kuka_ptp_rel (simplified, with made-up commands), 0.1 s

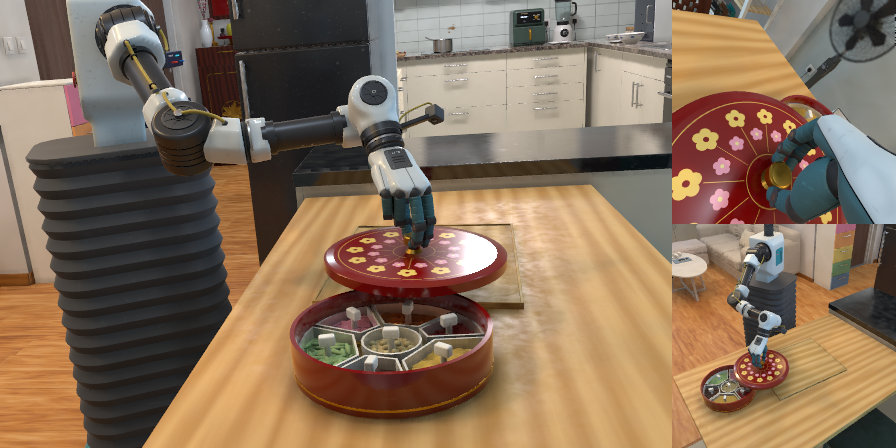R joints 11 58 79 20 -86 81, 379 -695 897, 0 0 -100, 0 -100 0, 22, tips 14 26 124, 24 63 126, 5 63 125, -10 43 56, -22 42 51. Torso joints 339. Base. Camera -13 -1591 1215, 28 92 -28, 95 -31 -8

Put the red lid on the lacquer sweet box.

PTP_REL {A1 -0.92, A2 1.86, A3 -3.26, A4 2.08, A5 2.26, A6 0.02}
GRIP(7.6)
SET_index({index_x 0.2, index_y -0.9, index_z -0.2})
